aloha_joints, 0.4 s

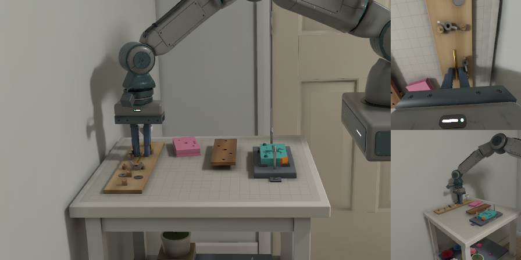R joints -3 60 23 68 -24 55 -59, 685 171 842, 1 0 -100, 100 -2 1, 13. Torso joints 524. Base. Camera 439 1438 1242, 9 -96 -26, -100 -8 -4
[-0.057, 1.050, 0.398, 1.194, -0.423, 0.968, -1.037, 0.12, 0.524, 0.000, 0.000, 0.000]

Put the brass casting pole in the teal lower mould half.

[-0.057, 1.051, 0.398, 1.193, -0.423, 0.968, -1.037, 0.00, 0.524, 0.000, 0.000, 0.000]
